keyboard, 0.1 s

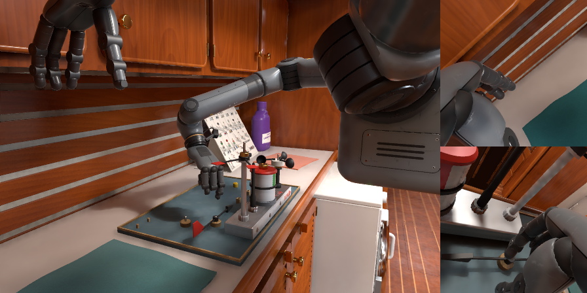R -26 304 852, 0 100 -1, 50 -1 -87, 18, tips 17 21 124, 25 68 125, 6 44 75, -13 40 67. L -182 -7 446, 0 100 0, 87 0 -50, 96, tips 17 13 122, 29 -106 123, 6 -107 125, -18 -107 121. Base. Camera 390, 0 20 98, 100 1 0

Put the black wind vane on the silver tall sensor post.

R> a4 f5 s13 i1 x1 thumb 0 3 0 index 0 2 0
